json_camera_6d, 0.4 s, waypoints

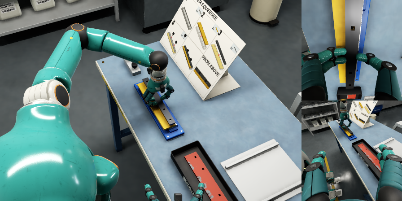R 65 247 932, 4 -40 91, 100 3 -4, 126, tips 0 -75 146, 12 74 147, -12 74 147. L 32 3 1380, 2 61 79, 91 -34 24, 20, tips 0 18 129, 12 -19 130, -12 -19 129. Base. Camera 1120, 1 -63 -77
{"right": {"position": [0.065, 0.247, 0.932], "rotation": [0.009, -0.915, -0.403, 0.999, 0.026, -0.036], "gripper": 0.126, "thumb": [0.000, -0.075, 0.146], "index": [0.012, 0.074, 0.147], "middle": [-0.012, 0.074, 0.147]}, "left": {"position": [0.032, 0.003, 1.380], "rotation": [-0.415, -0.715, 0.563, 0.910, -0.341, 0.237], "gripper": 0.020, "thumb": [0.000, 0.018, 0.129], "index": [0.012, -0.019, 0.130], "middle": [-0.012, -0.019, 0.129]}, "base": [0.000, 0.000, 0.000]}

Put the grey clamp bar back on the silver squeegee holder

{"right": {"position": [0.065, 0.247, 0.932], "rotation": [0.010, -0.915, -0.403, 0.999, 0.026, -0.036], "gripper": 0.126, "thumb": [0.000, -0.075, 0.146], "index": [0.012, 0.074, 0.147], "middle": [-0.012, 0.074, 0.147]}, "left": {"position": [0.032, 0.010, 1.388], "rotation": [-0.415, -0.716, 0.562, 0.910, -0.342, 0.236], "gripper": 0.006, "thumb": [0.000, -0.003, 0.115], "index": [0.012, -0.001, 0.121], "middle": [-0.012, -0.002, 0.120]}, "base": [0.000, 0.000, 0.000]}
